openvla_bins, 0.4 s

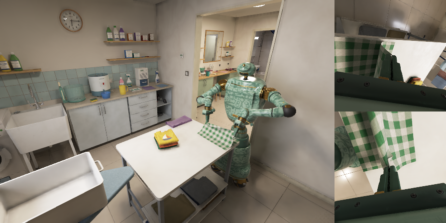R 405 95 1550, 2 96 27, -80 18 -57, 2. L 583 196 1327, -43 90 2, -66 -30 -69, 2. Base. Camera 1637, -2 -92 -40

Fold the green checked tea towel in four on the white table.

147 144 149 141 111 123 0 147 144 150 131 129 125 6 128 128 128
